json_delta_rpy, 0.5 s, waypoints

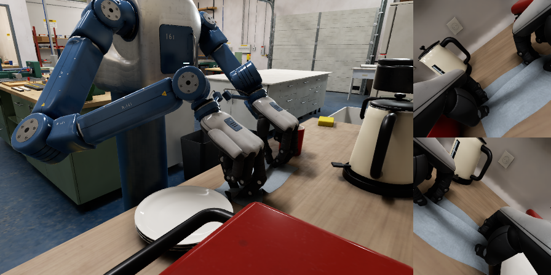R 679 -268 20, 1 0 -100, 99 15 1, 8, tips 22 53 175, 34 81 177, 9 82 177, -14 58 87, -30 56 79. L 666 -61 20, 2 0 -100, -100 -4 -2, 0, tips 22 -55 175, 33 -76 177, 8 -76 177, -14 -61 80, -31 -59 72. Camera 989 -747 344, -62 71 -32, 75 66 0

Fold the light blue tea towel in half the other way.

{"right": {"position": {"x": -0.9, "y": 0.0, "z": -4.5}, "rotation": {"roll": 0.0, "pitch": 0.2, "yaw": 0.0}, "grip": 0.00, "thumb": {"thumb_x": 3.0, "thumb_y": 24.2, "thumb_z": -9.1}, "index": {"index_x": -3.1, "index_y": -13.2, "index_z": -5.1}, "middle": {"middle_x": -1.0, "middle_y": -13.4, "middle_z": -6.1}, "ring": {"ring_x": 0.1, "ring_y": -0.9, "ring_z": -1.5}, "little": {"little_x": 0.0, "little_y": 0.6, "little_z": -0.3}}, "left": {"position": {"x": -1.5, "y": 0.3, "z": -7.8}, "rotation": {"roll": 0.4, "pitch": 0.7, "yaw": -0.1}, "thumb": {"thumb_x": 2.9, "thumb_y": -27.1, "thumb_z": -11.1}, "index": {"index_x": -2.8, "index_y": 13.6, "index_z": -5.4}, "middle": {"middle_x": -0.8, "middle_y": 13.7, "middle_z": -7.0}, "ring": {"ring_x": -0.2, "ring_y": -0.4, "ring_z": -0.3}, "little": {"little_x": 0.7, "little_y": 0.3, "little_z": 0.0}}}
